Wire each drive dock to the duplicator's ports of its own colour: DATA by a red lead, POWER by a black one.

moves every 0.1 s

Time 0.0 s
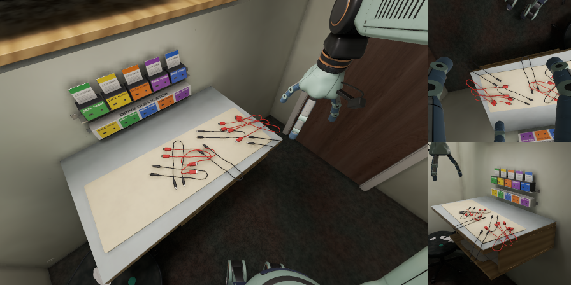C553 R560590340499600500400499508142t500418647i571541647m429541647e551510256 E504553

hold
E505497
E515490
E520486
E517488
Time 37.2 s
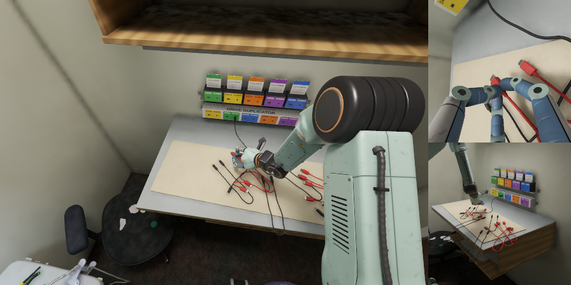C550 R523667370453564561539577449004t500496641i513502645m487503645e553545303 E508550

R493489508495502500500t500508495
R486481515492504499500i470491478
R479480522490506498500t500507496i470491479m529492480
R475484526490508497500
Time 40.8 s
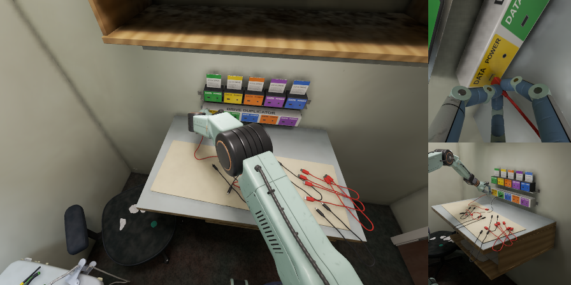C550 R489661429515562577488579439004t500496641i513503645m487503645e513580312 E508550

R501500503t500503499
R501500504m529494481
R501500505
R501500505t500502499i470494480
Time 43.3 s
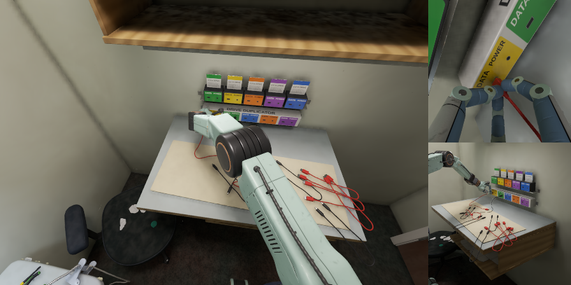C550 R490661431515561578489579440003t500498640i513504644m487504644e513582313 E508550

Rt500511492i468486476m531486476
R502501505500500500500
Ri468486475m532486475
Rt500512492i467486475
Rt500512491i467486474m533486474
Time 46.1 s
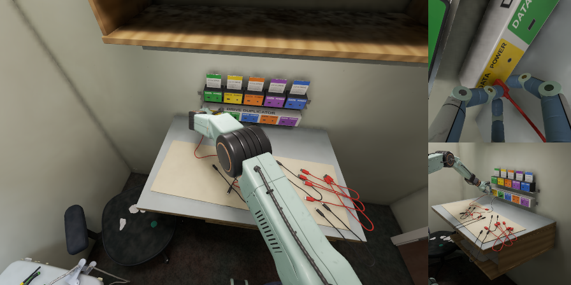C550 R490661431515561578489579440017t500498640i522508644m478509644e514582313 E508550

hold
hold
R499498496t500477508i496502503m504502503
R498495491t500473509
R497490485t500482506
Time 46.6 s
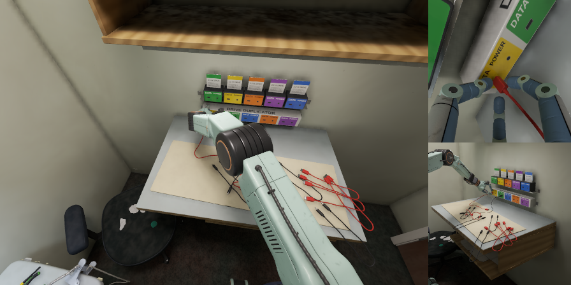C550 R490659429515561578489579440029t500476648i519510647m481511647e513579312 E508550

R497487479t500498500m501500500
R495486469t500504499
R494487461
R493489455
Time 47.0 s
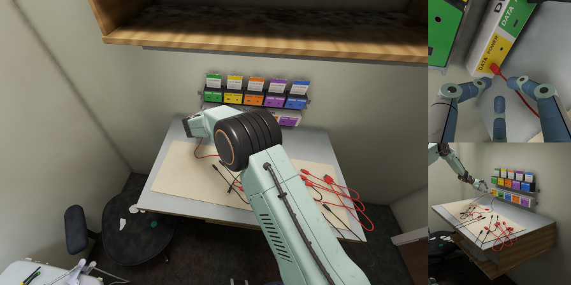C550 R487653415514560578489580441027t500478647i518510647m481511647e512565307 E508550

R493493456
R495496472
hold
R500501500
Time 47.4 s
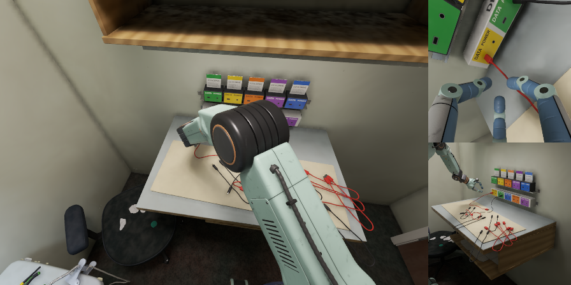C550 R485652405515561578489580440027t500478647i518510647m481511647e511556301 E508550

hold
R501500499499499500500t500502499i498499499m501500500
R505501493494495499500t500505498i493496497m505497498
R510502487488491499500t500501500i498499500m501500500
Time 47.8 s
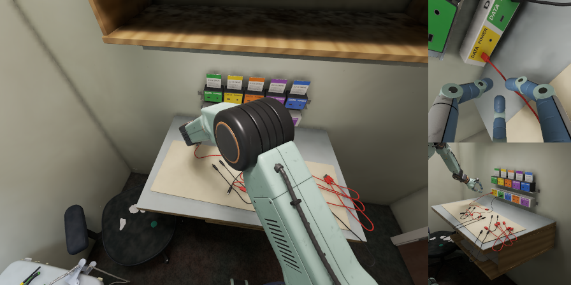C550 R487653403511565575493576435020t500481646i515508646m484509646e513554301 E508550

R512502484487489499500t500504498i494497497m506497497
R513502483487487500500t500499501i502501501m499501501
R513503481488486501500m499500501
R514503480490485502500t500499501i504502502
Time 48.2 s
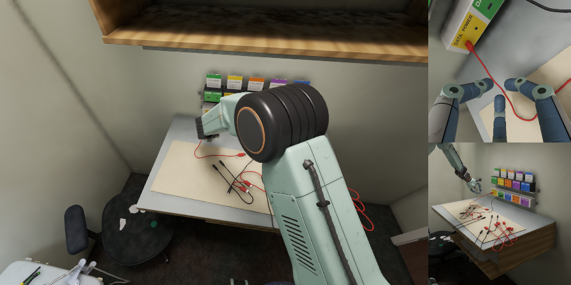C550 R492654395497578563506563423021t500481647i515509646m484509646e521546299 E508550

R515503479493484503500
R515504478494484504500i501501500
R512505480495487504500
R509503487498492504500
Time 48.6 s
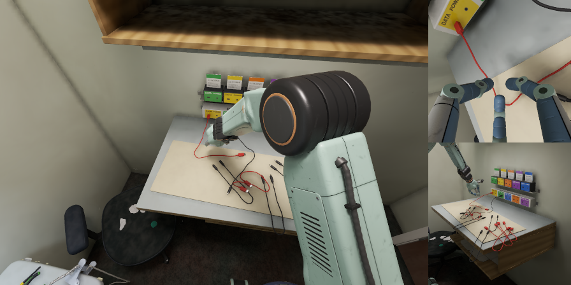C550 R496655386481581555519558421022t500481646i517510646m484509646e529541297 E508550

R507501491500494503500
R506502491500494502500
R506503490500495502500
R507503489500494503500
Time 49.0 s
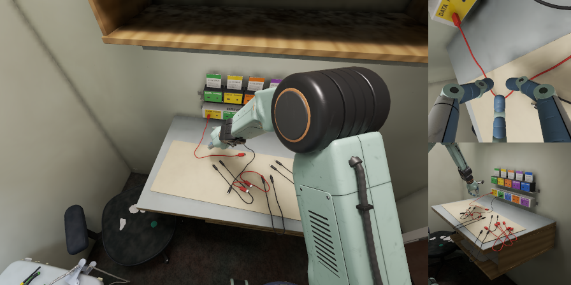C550 R499655383473580553524559423022t500481646i517510646m484509646e533539297 E508550

R510504484501491504500
R514505478503489506500
R516508476505489506500
R515510476508490505500
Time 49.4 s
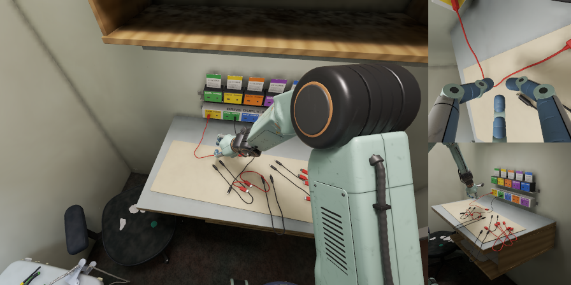C550 R504657375461576552530564429022t500481646i517510646m484509646e539537296 E508550

R513512477510491502500
R512514478512493500500
R512517481511495499500
R512520482509497498500
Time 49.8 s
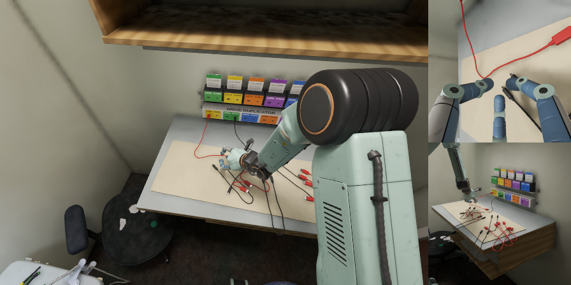C550 R510664365454565560536576445022t500481646i517510646m484509646e543540299 E508550

R510520483506498498500
R508519486
R505513491
hold
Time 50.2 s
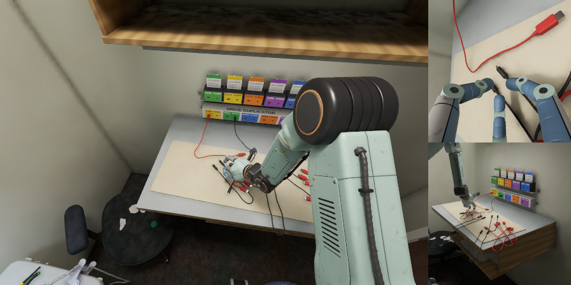C550 R513670360455564562538577449022t500481646i517510646m484509646e545545303 E508550

hold
hold
R495503508500501500500
R491505515
R490507517500501500500
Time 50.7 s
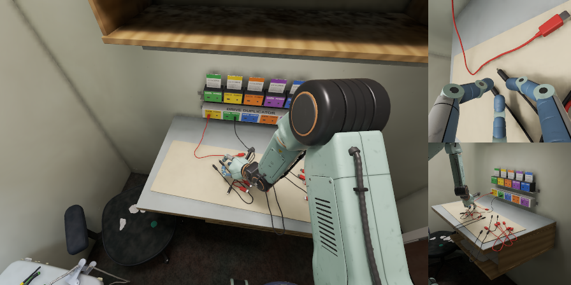C550 R511672363455564562537577448022t500481646i517510646m484509646e543547305 E508550

R491508515
R493509510500501500500
R496509506
R498509503
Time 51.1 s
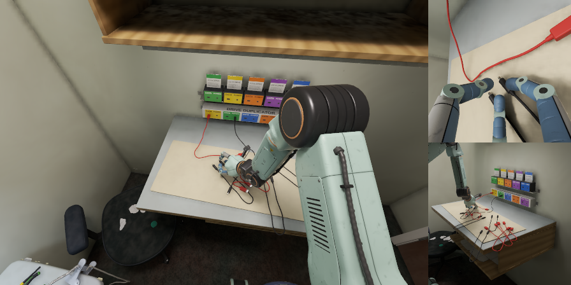C550 R508675368456564563537577448022t500481646i517510646m484509646e541551307 E508550

R500508501
R500507500
R500505500
R500503500
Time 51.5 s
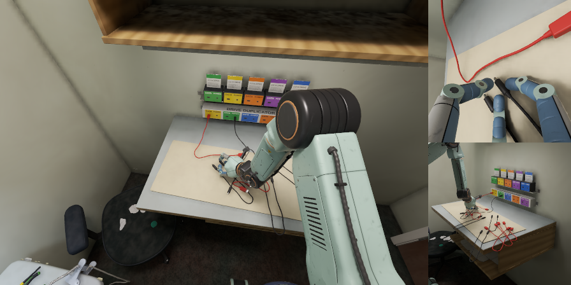C550 R508678368456564563537577448021t500481646i517508646m484508646e541554309 E508550

hold
R500502501i500502501m500503501
Ri500503501
hold
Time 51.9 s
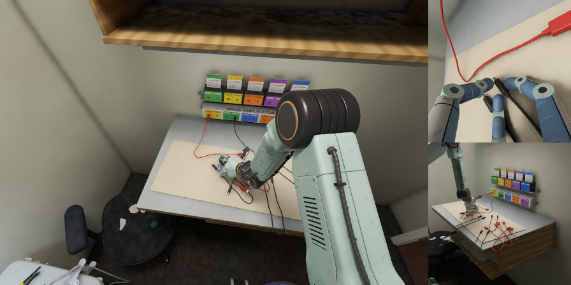C550 R508678368456564563537577448021t500481646i516508646m484507646e541554309 E508550

Ri486494497m514494497
Ri481491490m519491490
Ri483492491
Ri487496492m514496492
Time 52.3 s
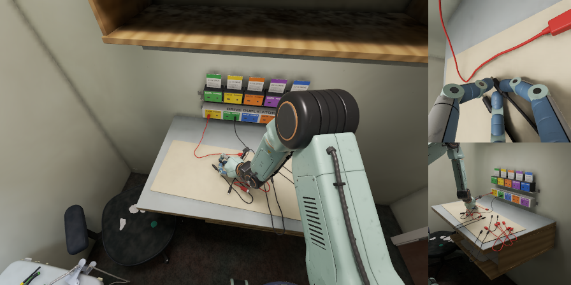C550 R508679368456564563537577448011t500481646i511501644m489501644e541554309 E508550

Ri488500494m512500494
Ri488500495m512501495
hold
hold
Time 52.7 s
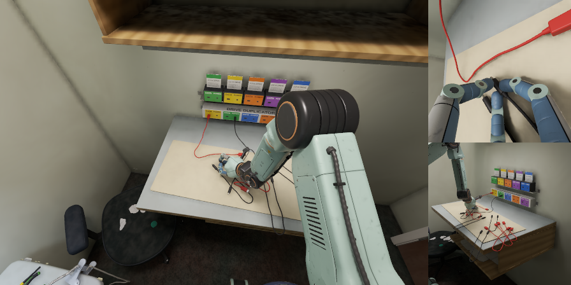C550 R508679368456564563537577448011t500481646i511502644m489502644e541554309 E508550

hold
hold
R500498500
R500496500
R500492500
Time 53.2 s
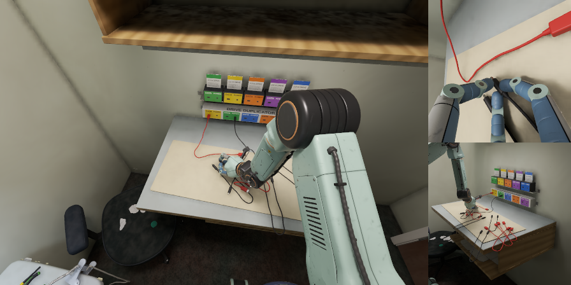C550 R508678368456564563537577448011t500481646i511502644m489502644e541554309 E508550

R500489500
R500485500
R500484499
R500482500
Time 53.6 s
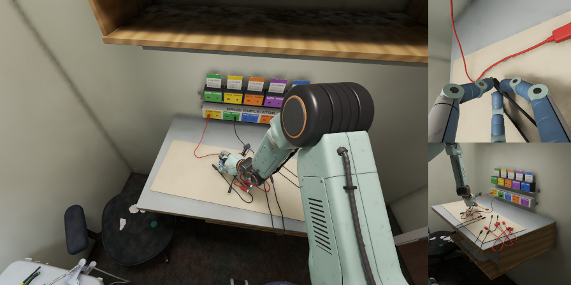C550 R508672368456564563537577448011t500481646i511502644m489502644e541549305 E508550

R500483500
R500490500
hold
hold
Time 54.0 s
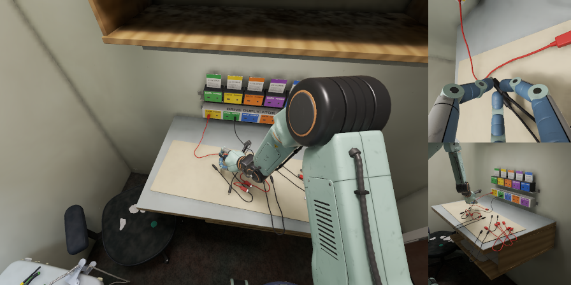C550 R508667368456564563537577448011t500481646i511502644m489502644e541545303 E508550

Ri488497496m511497496
Ri478493485m521493485
hold
Ri479495486
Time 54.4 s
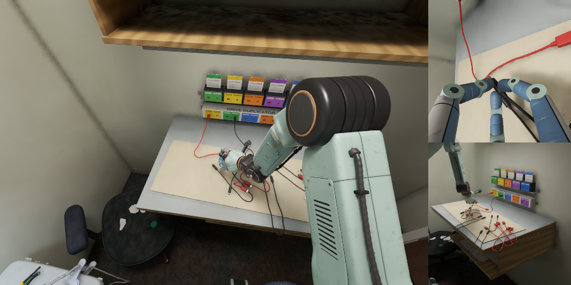C550 R508668368456564563537577448010t500481646i510499643m489499643e541545303 E508550

Ri480498488m521498488
Ri481499489
hold
hold
hold
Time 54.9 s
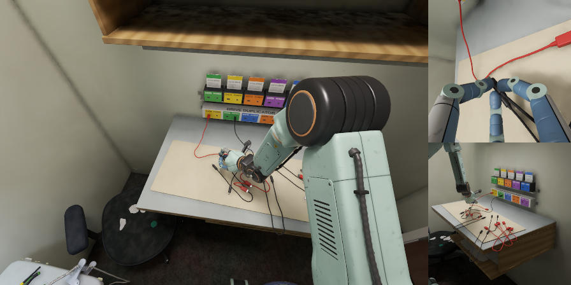C550 R508668368456564563537577448010t500481646i510499643m490499643e541545303 E508550

R497490509495502502500
R495482518490505503500
R494481524488507501500
R492484528489509500500
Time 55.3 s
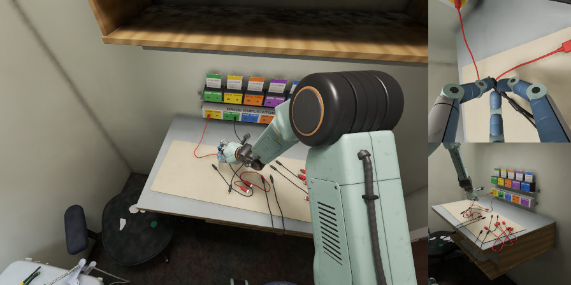C550 R506662374458570558531571437010t500481646i510499643m490499643e541541300 E508550

R491488531491511498500
R491493532492513496500
R491496531495514495500
R491498530497514495500
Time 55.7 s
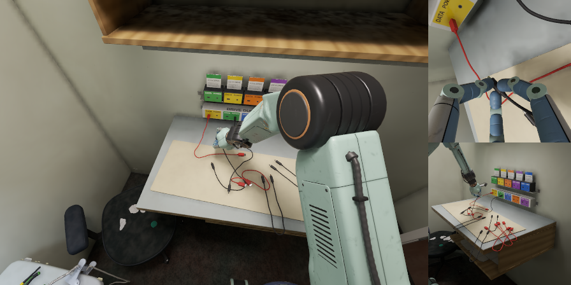C550 R503659388471578556522562424010t500481646i510499643m490499643e535543300 E508550

R492499525498513496500
R494499522500511496500
R495498521501511497500
R495499522502512497500
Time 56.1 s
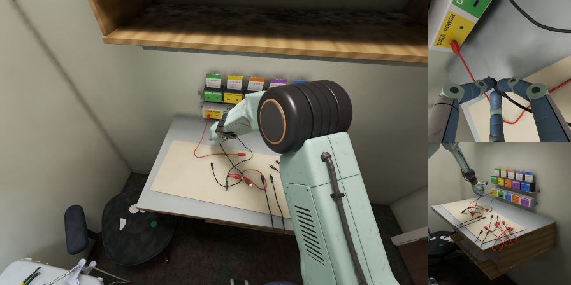C550 R500659397486580558511560421010t500481646i510499643m490499643e530548303 E508550

R494500525504515496500
R493501527506517496500
R494502527508518497500
R497503526509516498500
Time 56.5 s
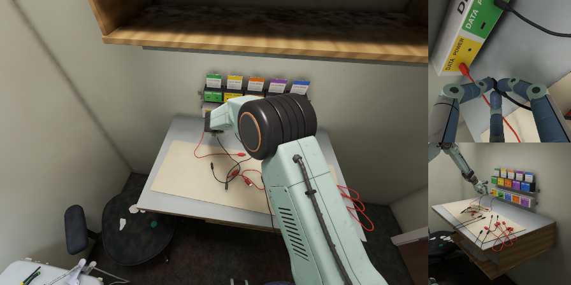C550 R499660408505576565495565424010t500481646i511499643m490499643e522556306 E508550

R498504526509513498500
R500505527507510499500
R502505527504505499500
R503504522
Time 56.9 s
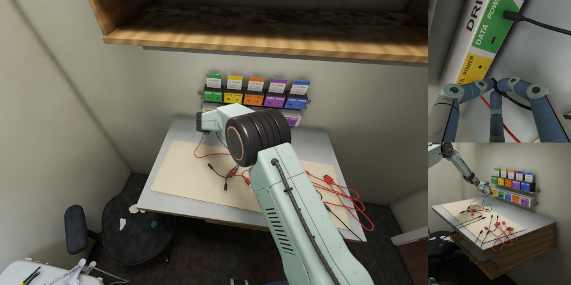C550 R499661420516569570486572432010t500481646i511499643m490499643e518569311 E508550

R502502511
R500501503
hold
R500500500
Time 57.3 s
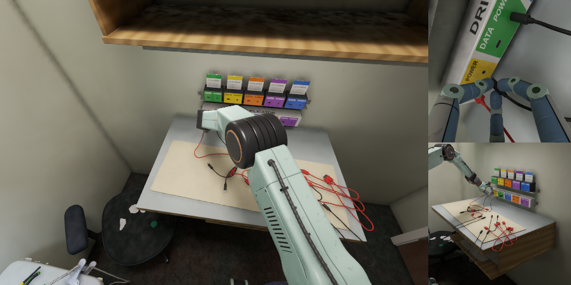C550 R500662423516569571486572432010t500481646i511499643m490499643e518572312 E508550

hold
R501500502500501501500
R500499505499502501500
R500499507498503501500
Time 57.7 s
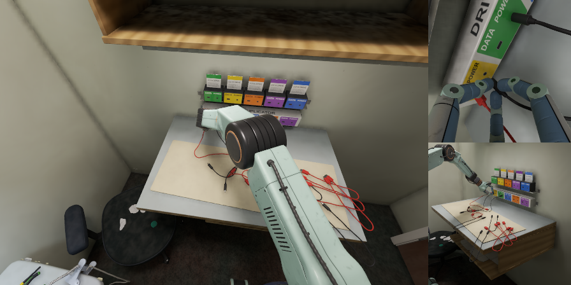C550 R500662424517570570484572432010t500481646i511499643m490499643e518573312 E508550

R501500506
R501501505
R501499504
R501500503
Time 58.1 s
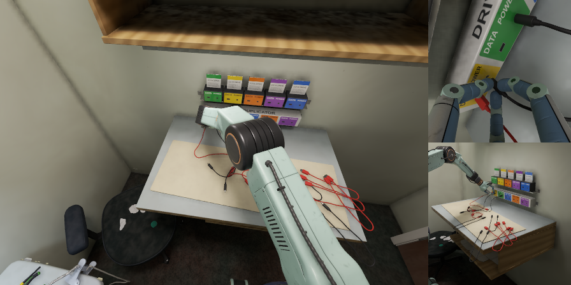C550 R500662426517571569483571431010t500481646i511499643m490499643e518575313 E508550

R500500503
R500500503
R500500503
R501500503
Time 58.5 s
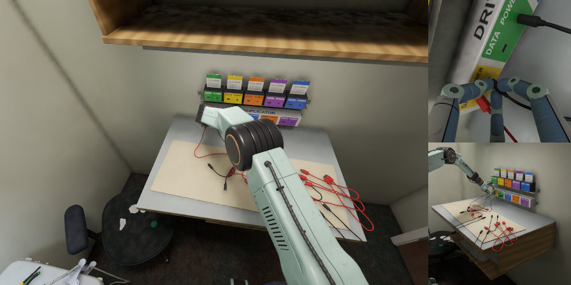C550 R500662428517571569483571431010t500481646i510499643m490500643e519577313 E508550

R501500503
R501500504
R501500504
R501500504
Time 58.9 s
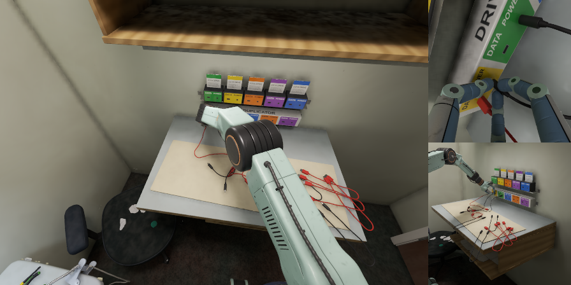C550 R501662428517571569483571431010t500481646i511499643m491502643e519578314 E508550

hold
hold
R500500500
R499500498
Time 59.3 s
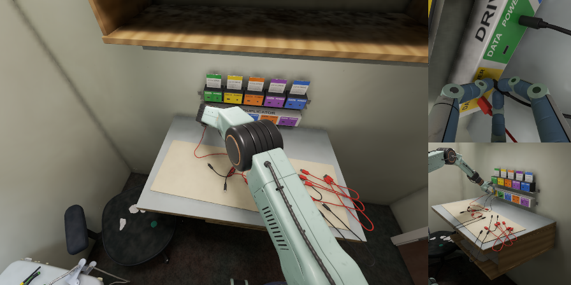C550 R501662428517570569483571431010t500481646i511499643m492502643e519578314 E508550

R499500496
R499500494
R499499493
R499500494
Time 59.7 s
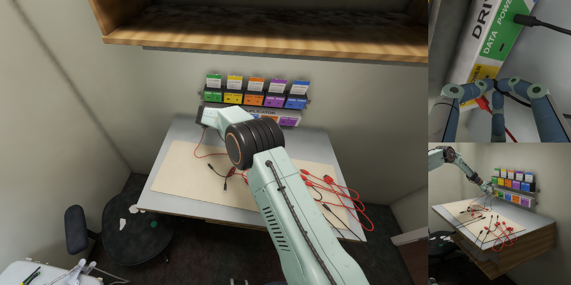C550 R500662426517570569483571432010t500481646i511499643m492502643e518575313 E508550

hold
R500500499
hold
hold
R500498503496504501500
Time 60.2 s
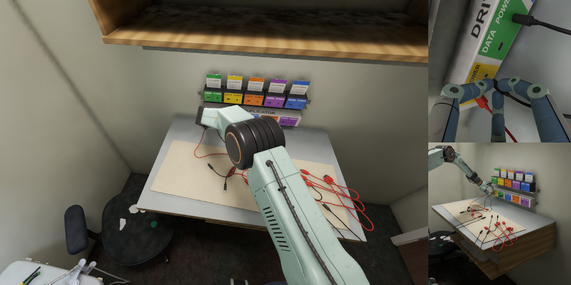C550 R500662425517570569483571432010t500481646i511499643m492502643e518574313 E508550

R500497505493507503500
R499499504495505502500
R500500503
R500500502
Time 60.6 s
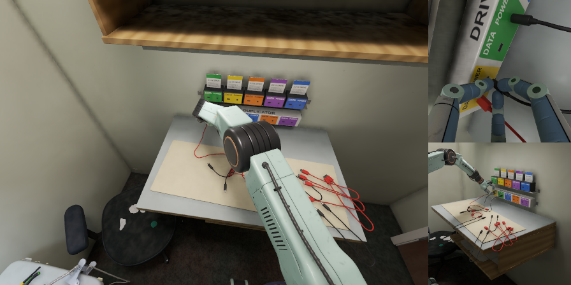C550 R500661427520575563477566428010t500481646i511499643m492502643e518579314 E508550

R501500502
R501500503
R500500504
R500500503
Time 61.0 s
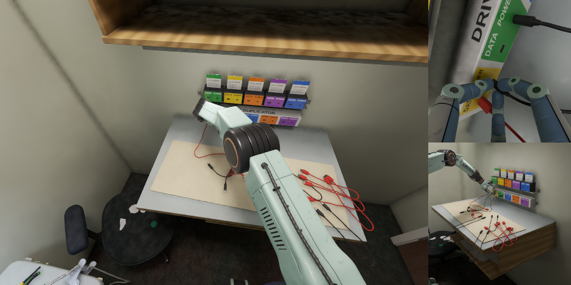C550 R500661428520575563477566428010t500481646i511499643m492502643e518581314 E508550

R501500503
R501500504
R501500504
R501500504
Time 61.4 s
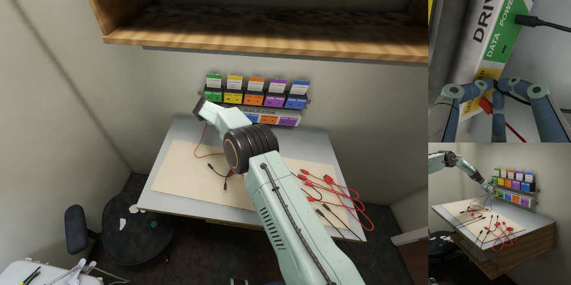C550 R500661429520575563477566428010t500481646i511499643m492503643e518582315 E508550

R501501505
hold
hold
hold
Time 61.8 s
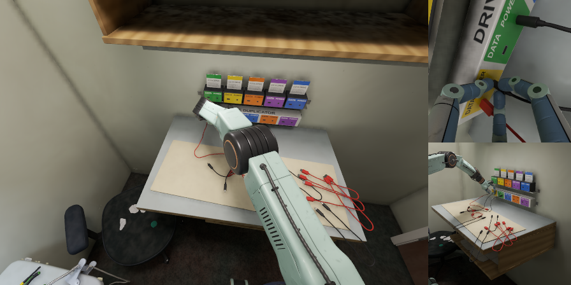C550 R500661429520575563477566428010t500481646i512500643m493504643e518583315 E508550

R500500500
R500500498
R499500496
R499500494
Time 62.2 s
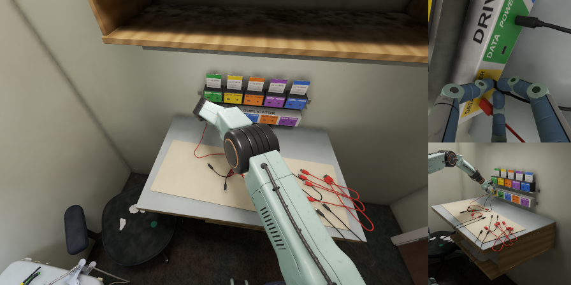C550 R500661428520575563477566428010t500481646i511498643m492502643e518581314 E508550

R499499493
R499498493
hold
hold
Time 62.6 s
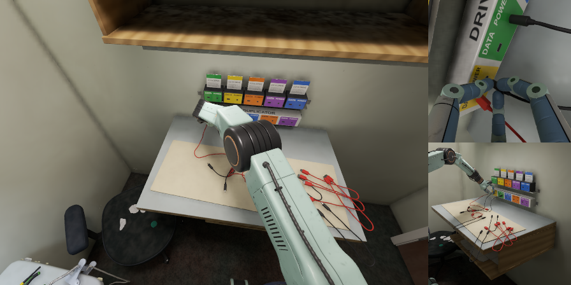C550 R500661426520575563477566429010t500481646i511498643m492502643e518578313 E508550

hold
R499502488498495500500
R499505476496490499500
R505508472495488499500
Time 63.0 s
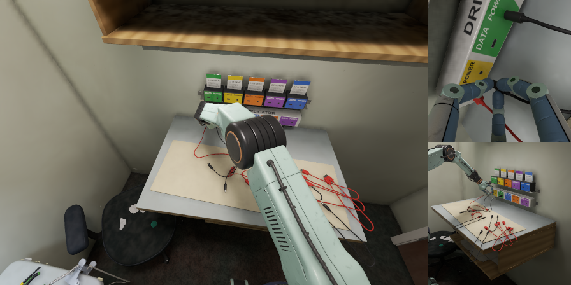C550 R500662421516577562483564425010t500481646i511498643m492502643e519571312 E508550

R511515474494488500500
R515521481495489501500
R514525489497490501500
R510525494498492501500
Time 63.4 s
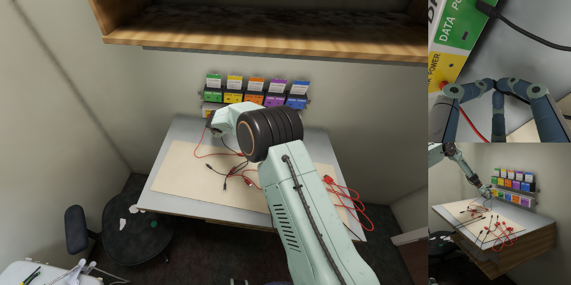C550 R505670413505580559495560420010t500481646i511498643m492502643e524566312 E508550

R505522497499494502500
R502516499
R500511500
R499507500500499500500
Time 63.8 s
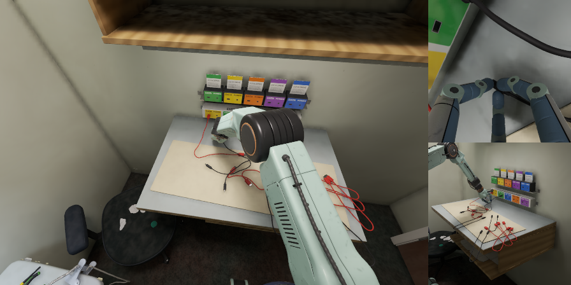C550 R506678412501581559499559419010t500481646i511498643m492502643e526569313 E508550

R500505500
hold
hold
hold
Ri490498495m510497495
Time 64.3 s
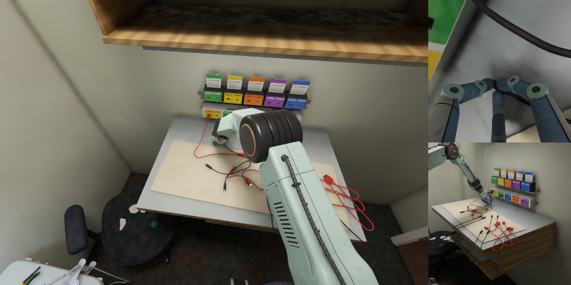C550 R506679412500581559499559419010t500481646i511498643m492502643e526570314 E508550

Ri499500500m501500500
Rt500498500i502501500m498501500
Rt500495500i503503500m496502500
Rt500495500i507508501m492506501
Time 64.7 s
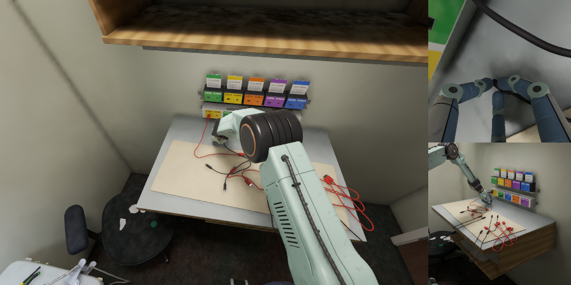C550 R506679412500581559499559419014t500479646i513498643m490503643e526570314 E508550

Ri507510503m491507503
Ri506510503m492506503
Ri503507502m495504502
Ri502504501m497503501
